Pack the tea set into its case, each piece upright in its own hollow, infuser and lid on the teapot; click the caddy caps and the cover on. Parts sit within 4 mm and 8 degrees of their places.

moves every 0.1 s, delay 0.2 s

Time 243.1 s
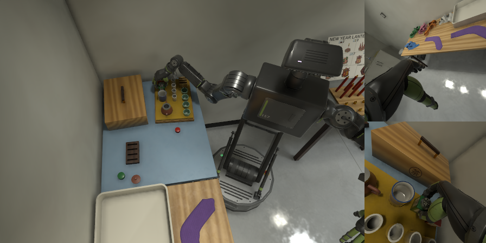C557 R462790508499600500400499493035t514520624i524570626m506570625r490543556l478542550e543767472 L643723285500600500566500575096t515512623i521394624m504394625r487393622l472396602e714717333

R500502500
R500503499
R500503499
hold
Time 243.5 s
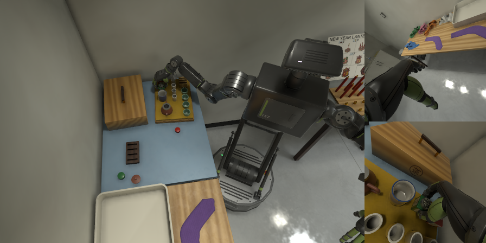C557 R462792509500600500400500493035t515520624i524570626m506570625r490543556l478542550e543767472 L643723285500600500566500575096t515512623i521394624m504394625r487393622l472396602e714717333

hold
R500500499t501516497i499491498m500493498
Rt500507499i500496499m500497499
R500499500t500499500i500501500m500501500
Rt500497500i500503500m500503500
R500498499t500496500i500505500m500505500
R500497499t500493500i500510500m500508500r500499504l500498503
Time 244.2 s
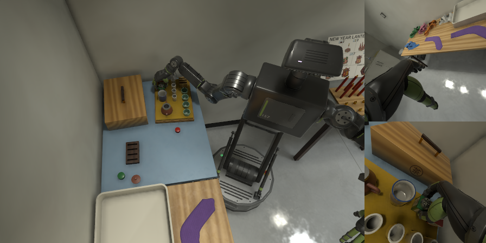C557 R462792509500600500400500493037t514519625i524571626m506571626r490543556l478542550e543767472 L643723285500600500566500575096t515512623i521394624m504394625r487393622l472396602e714717333

R500491500t501496500i500507500l500499503
R499484498m500503500r500498507l501498505
R497474487t500501500r500499504l501499503
R494469473500499500500t500501500i500499500r500500504l501498503
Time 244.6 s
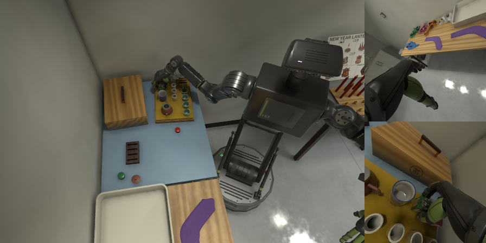C557 R462791509500600500400500493051t515513625i524580626m506579626r490542559l478541553e543767472 L643723285500600500566500575096t515512623i521394624m504394625r487393622l472396602e714717333

R491473455500498500500r500500502l501499503
R488481441499497500500r500500502e490509480
R487490435499496499500r500500502e490511475
R487495434500495499500r500500502l500500501
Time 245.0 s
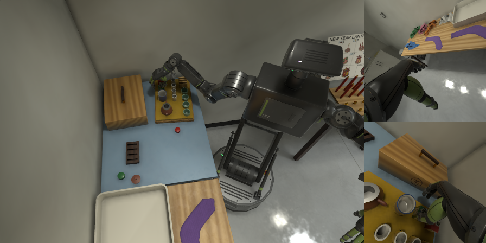C557 R460780498499600500400499492050t515514624i524579626m506579626r490541564l479539557e541767471 L644723285500600500566500575096t515512623i521394624m504394625r487393622l472396602e714717333

R487498433500495500500
R487498433499495500500l500500501
R487499434499494500500
R486499434500494500500
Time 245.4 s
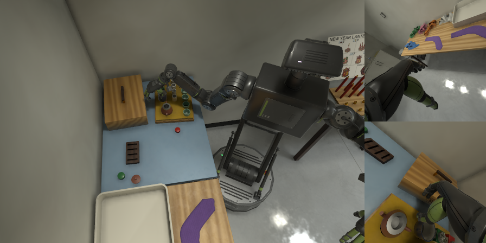C557 R455777469500600501401500485050t515514624i524579626m506579626r490541566l479539559e538771460 L643724285500600500566500575096t515512623i521394624m504394625r487393622l472396602e714717333

R486499434500494500500
R487499434499493500500e484501472
R487499434499493500500
R487499434499494500500
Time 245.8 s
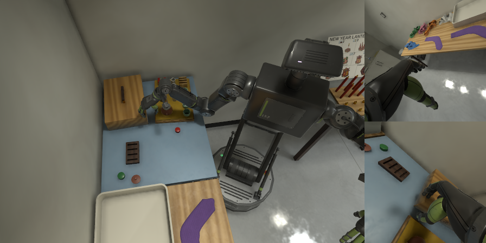C557 R450777440500600501403500477050t515514624i524579626m506579626r490541566l479539559e532773450 L643724285500600500566500575096t515512623i521394624m504394625r487393622l472396602e714717333

R487500435500494500500
R487501435500494500500
R488502435499495501500
R488504435499495501500
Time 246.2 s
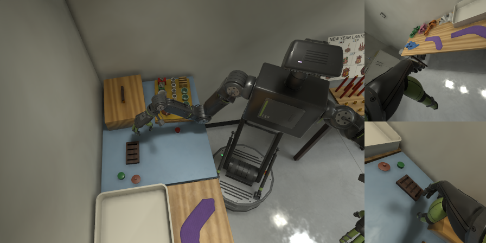C557 R444777411501600501405501468050t515514624i524579626m506579626r490541566l479539559e524772438 L643724284500600500566500575096t515512623i521394624m504394625r487393622l472396602e714717333

R487508435499495500500
R487512437499496500500
R489519442499497501500
R491525449499498501500
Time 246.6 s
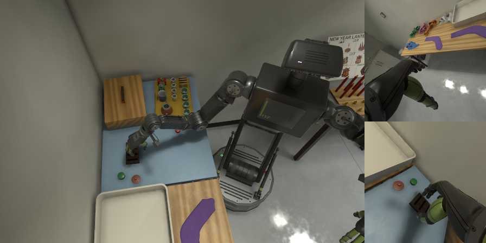C557 R439779383501600501408501461050t515514624i524579626m506579626r490541566l479539559e518768424 L643724284500600500566500575096t515512623i521394624m504394625r487393622l472396602e714717333

R494528464
R496528479
R498523491
R500515498
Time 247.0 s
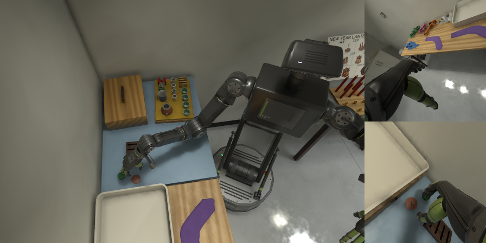C557 R435789361501600501409501458050t515514624i524579626m506579626r490541566l479539559e516764412 L643724284500600500566500575096t515512623i521394624m504394625r487393622l472396602e715717333

R501507501
R501502501
hold
hold
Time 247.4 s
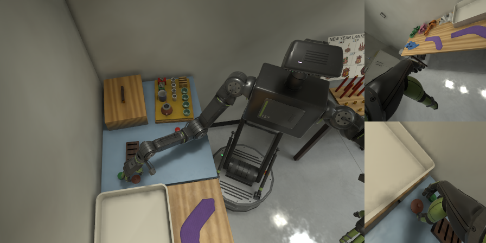C557 R435797358500600500409500458050t515514624i524579626m506579626r490541566l479539559e517765411 L643724284500600500566500575096t515512623i521394624m504394625r487393622l472396602e715717333

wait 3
R500499502
hold
R500499502
hold
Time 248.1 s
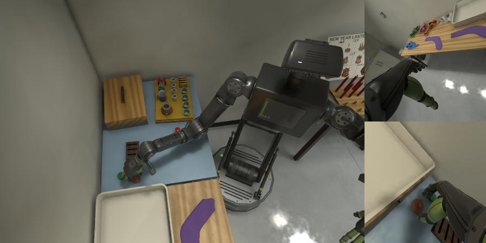C557 R435797358500600500409500458050t515514624i524579626m506579626r490541566l479539559e517765411 L643724284500600500566500575096t515512623i521394624m504394625r487393622l472396602e715717333

hold
R500503501t500505500i500494500m500494500
R500507501
R501511501501499500500t500505500i500494500m500494500
R501512501t500504500i500493500m500494500
R500510500t500504500i500493500m500494500
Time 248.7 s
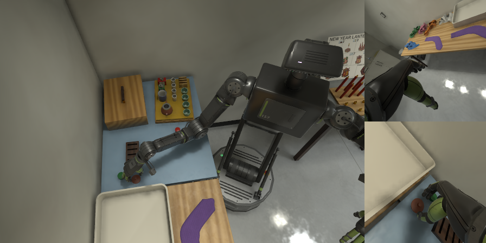C557 R435798358500600500409500458042t515517625i524575626m506575626r490541566l479539559e517765411 L643724284500600500566500575096t515512623i521394624m504394625r487393622l472396602e715717333

R500505500t500504500i500493500m500494500
R500502501t500505500i500493500m500494500
Rt500505500i500493500m500494500
R500499501t500505500i500493500m500494500
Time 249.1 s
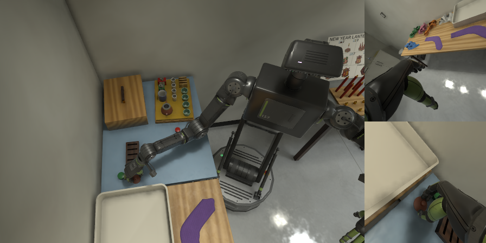C557 R435803358500600501410501457030t515522625i524567626m506568626r490541566l479539559e518765412 L643724284500600500566500575096t515512623i521394624m504394625r487393622l472396602e715717333

Rt500505500i500493500m500494500
Rt500505499i500493499m500494499
Rt500505499i500492499m500494499
Rt500505500m500495500
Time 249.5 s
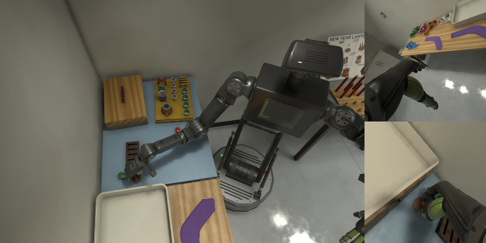C557 R435803358500600501410500457017t515528625i524558626m506560626r490541566l479539559e518765412 L643724284500600500566500575096t515512623i521394624m504394625r487393622l472396602e715717333

Rt500499500i499499499m500496500
Ri499500499m500495500
Rt501507498i498495499m500499499r500500499
Rt501513497i499493498m500499498r500500497l500501498
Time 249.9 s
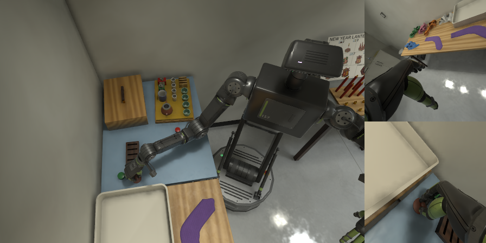C557 R435803358500600501410500457009t515530625i525554626m506554625r490541566l479539559e518765412 L643724284500600500566500575096t515512623i521394624m504394625r487393622l472396602e715717333

Rt501514497i499493498l501500497
Rm500497498r500500497l501501497
Ri498493497r500500497l501501497
R500498501m500495498r500500497
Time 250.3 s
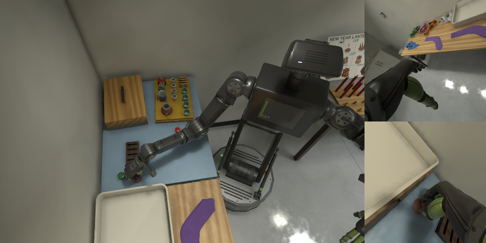C557 R435803358500600501410500457007t514532624i525553626m506554625r490541564l479539558e518765412 L643724284500600500566500575096t515512623i521394624m504394625r487393622l472396602e715717333

R501493501499501500500r500500497l500500498
R502486505r500500497l500500498
R507481519499499501500
R512479536500497501500m500497499r500501497l500501498
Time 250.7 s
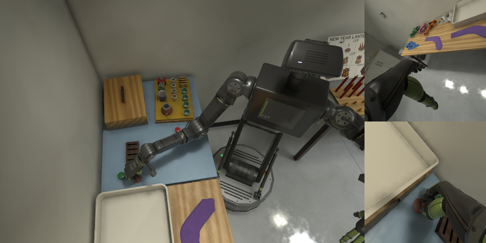C557 R435802358500600500409500458006t514532624i525553626m506554625r490541560l479540555e518765412 L643724284500600500566500575096t515512623i521394624m504394625r487393622l472396602e715717333

R518482551500495500500
R521485560500493499500t504512497i497492498m499495498e516513542
R523487563500492499500t504514496i497491497m499494497r500501499l500501499
R523487563500491499500
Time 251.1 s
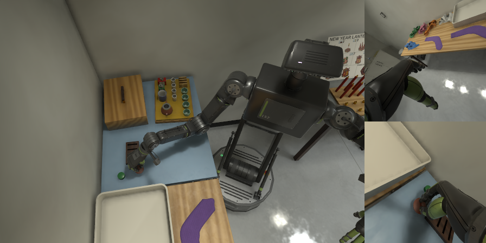C557 R439794372499600500411499454006t514532624i525553626m507554625r490541557l479541552e521770423 L643724284500600500566500575096t515512623i521394624m504394625r487393622l472396602e715717333

R522488562500490499500i497490496r499501499
R522488562500489499500
R523487562501489500500
R523487562501489500500e519495540
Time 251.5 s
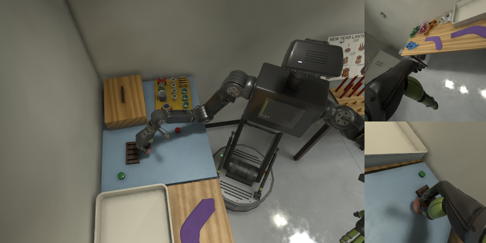C557 R449789399499600499418499443005t514532624i525553626m506553624r490542556l478542551e529773443 L643724284500600500566500575096t515512623i521394624m504394625r487393622l472396602e714717333

R523488562500489499500e518493536
R522488562500489499500e518491535
R522488562500490499500e518489534
R522488562500491499500e518488531
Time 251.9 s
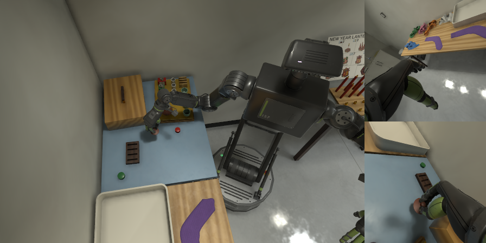C557 R458783425499600500428499430005t514532624i525553626m506553624r489543556l478542551e537771460 L643724284500600500566500575096t515512623i521394624m504394625r487393622l472396602e714717333

R522489560500492499500
R520491556500493499500
R517496547500496500500
R513501535500497500500
